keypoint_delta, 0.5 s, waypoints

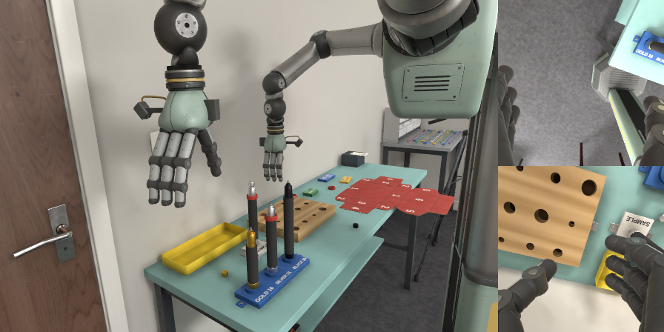R 84 329 1112, 0 100 0, -33 0 -94, 50, tips 0 -34 145, 23 33 146, 0 33 147, -23 33 146. L -98 157 513, -1 100 0, 39 0 92, 126, tips 0 76 145, 23 -74 147, 0 -74 147, -23 -74 147. Base. Camera 524, -1 26 97, 100 4 0

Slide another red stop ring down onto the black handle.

R501500502501501503498500495t500499500i500501500m500501500r500501500 L500499502502501500502501500 B578440449
